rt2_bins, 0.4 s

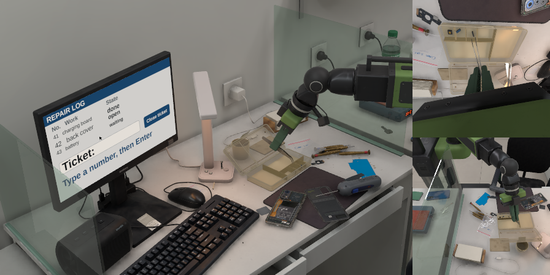R 431 -584 82, 17 -43 -88, 93 37 0, 6. Camera 1571 524 1010, -54 -68 -49, -76 65 -5

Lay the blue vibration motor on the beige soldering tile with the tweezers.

0 128 128 114 128 128 128 237
